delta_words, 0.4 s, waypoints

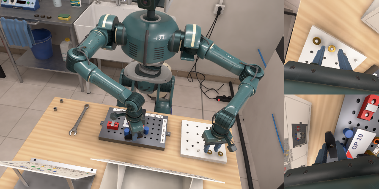R -1 805 587, -1 100 -2, -31 1 95, 25. L 353 841 547, 0 100 0, -99 0 -14, 38. Base. Camera 874, 3 68 73, 100 -5 0

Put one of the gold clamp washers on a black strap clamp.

R left 9 up 32 away 71 tipaway 1 ccw 32 close 25 L right 0
